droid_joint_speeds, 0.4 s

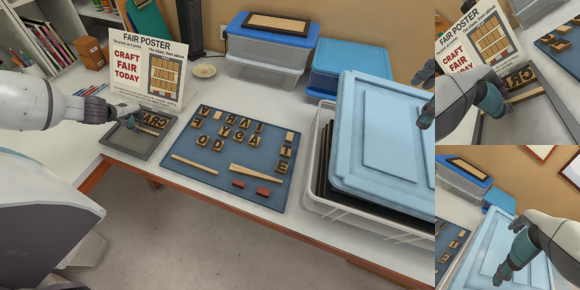R joints 92 49 -54 124 58 -99 60, 651 -168 1199, 0 0 -100, 100 0 0, 119, tips 21 -14 152, 30 130 154, 6 130 155. L joints 71 95 -93 110 19 -26 83, 504 629 815, 7 2 -100, -96 -26 -8, 0, tips 21 -43 153, 25 -71 155, 9 -56 78. Torso joints 505. Camera 163 37 1466, 52 30 -80, 50 -87 0

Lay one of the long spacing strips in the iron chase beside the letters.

[0.00, 0.00, 0.00, 0.00, 0.00, 0.00, 0.00, 0.00, 0.000, 0.000, 0.000, 0.000, 0.000, 0.000, 0.000, 0.000, 0.000, 0.05, 0.02, -0.12, 0.02, -0.50, 0.03, 0.46, 1.00, -0.004, 0.034, 0.009, -0.005, -0.031, 0.011, 0.000, 0.000, 0.000, 0.000]
